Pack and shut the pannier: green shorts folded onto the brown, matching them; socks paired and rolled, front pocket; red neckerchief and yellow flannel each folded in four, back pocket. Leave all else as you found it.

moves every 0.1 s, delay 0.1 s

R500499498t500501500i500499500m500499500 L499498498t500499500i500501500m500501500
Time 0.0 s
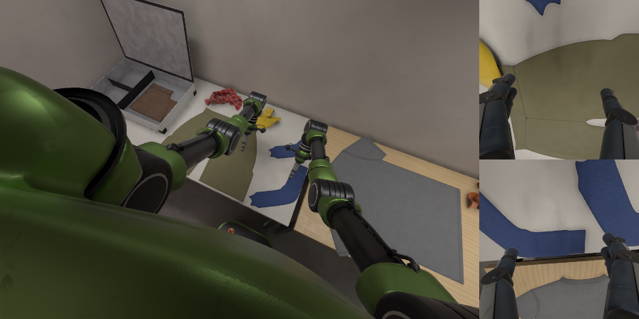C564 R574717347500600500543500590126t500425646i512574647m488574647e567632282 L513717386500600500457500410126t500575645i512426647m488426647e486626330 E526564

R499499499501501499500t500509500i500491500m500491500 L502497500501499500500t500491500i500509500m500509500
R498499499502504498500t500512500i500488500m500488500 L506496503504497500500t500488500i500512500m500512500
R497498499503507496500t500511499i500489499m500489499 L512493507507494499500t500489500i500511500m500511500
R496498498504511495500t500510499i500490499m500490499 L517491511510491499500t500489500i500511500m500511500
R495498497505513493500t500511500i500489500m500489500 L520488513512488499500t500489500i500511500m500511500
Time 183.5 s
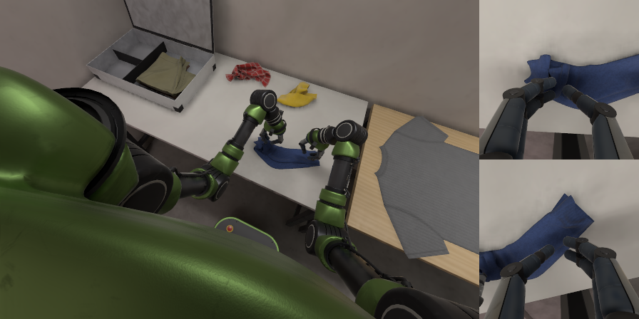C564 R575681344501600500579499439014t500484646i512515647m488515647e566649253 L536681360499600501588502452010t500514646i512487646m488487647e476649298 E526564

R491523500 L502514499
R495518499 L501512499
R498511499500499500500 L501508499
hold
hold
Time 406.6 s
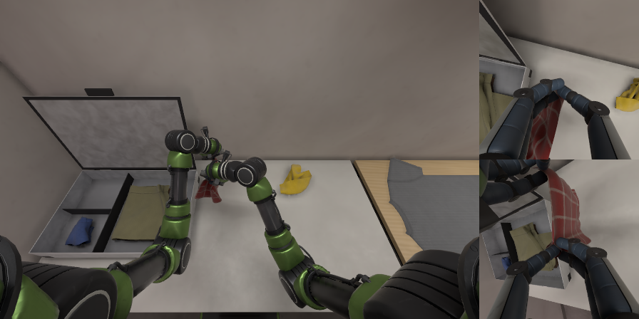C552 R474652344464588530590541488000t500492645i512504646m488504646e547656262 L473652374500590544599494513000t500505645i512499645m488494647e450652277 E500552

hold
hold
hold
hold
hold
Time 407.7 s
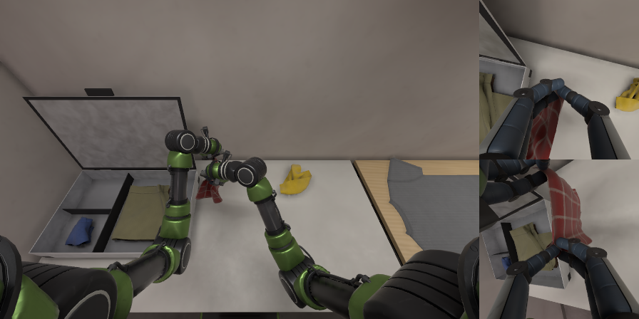C552 R473651344464588530590541488000t500492645i512504646m488504646e546656262 L473652374500590544599494513000t500505645i512499645m488494647e449652277 E500552

B499527500
R495500498 B499536500
B499543501
B499550501
B498555500
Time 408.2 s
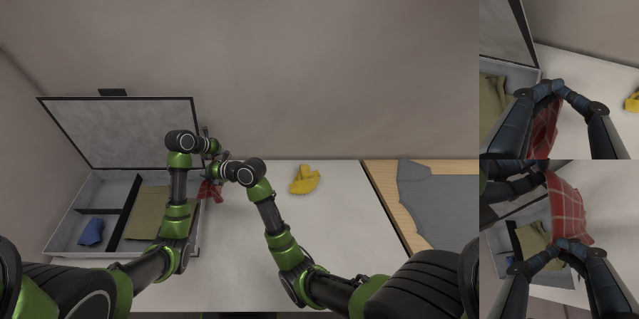C552 R473651343463588530590542488000t500492645i512504646m488504646e546656262 L472651374499590544599494513000t500505645i512499645m488494647e449652277 E500552

B498561500
B498565500
B499568501
B499569501
B498570501
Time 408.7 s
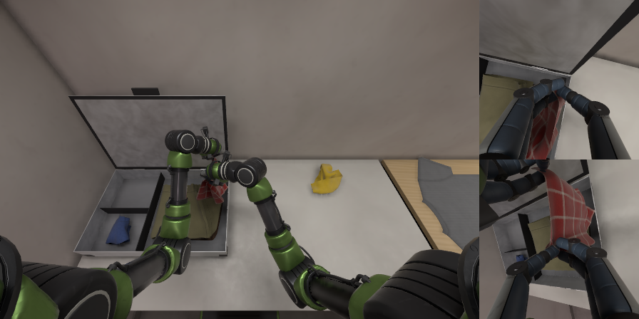C552 R473651344464588530590541488000t500492645i512504646m488504646e543656262 L473651374500590544599494513000t500505645i512499645m488495647e446652277 E500552

B498570500
B498569500
B499566500
B499562501
B499557501
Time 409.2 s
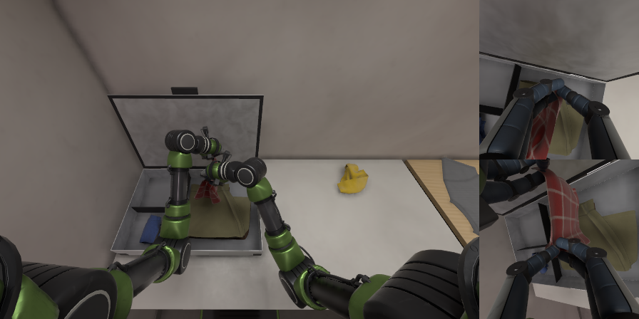C552 R474652343464588530590541488000t500492645i512504646m488504646e547656262 L473651374500590544599494513000t500505645i512499645m488494647e450652277 E500552

B498552500
B499546500
B499539500
B499531501
B499522500
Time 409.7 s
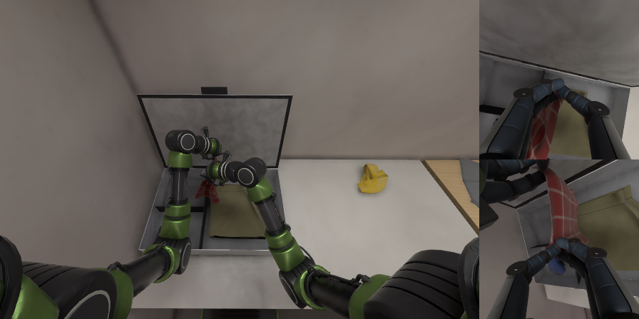C552 R474652343464588530590541488000t500492645i512504646m488504646e546656262 L473652374500590544599494513000t500505645i512499645m488494647e450652277 E500552

B500513500
hold
hold
hold
hold
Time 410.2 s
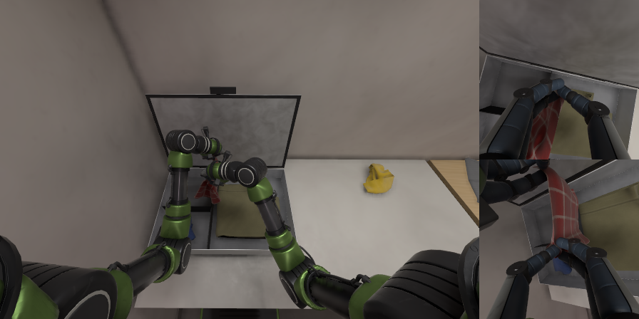C552 R474652343464588530590541488000t500492645i512504646m488504646e547656262 L473652374500590544599494513000t500505645i512499645m488494647e450652277 E500552

hold
hold
hold
hold
hold
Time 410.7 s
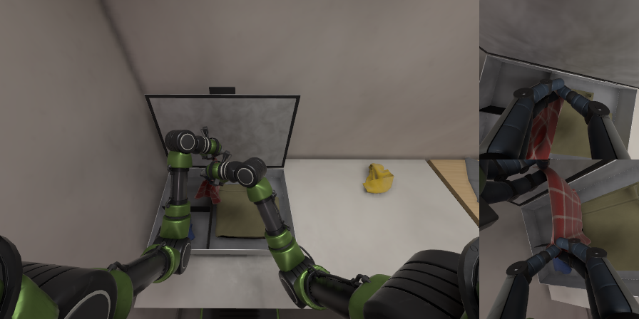C552 R474652343464588530590541488000t500492645i512504646m488504646e547656262 L473652374500590544599494513000t500505645i512499645m488494647e450652277 E500552

hold
hold
hold
hold
hold
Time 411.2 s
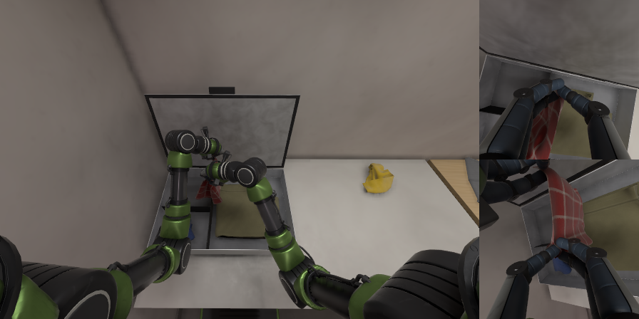C552 R473652343464588530590541488000t500492645i512504646m488504646e547656262 L473652374500590544599494513000t500505645i512499645m488494647e450652277 E500552

hold
hold
hold
hold
hold
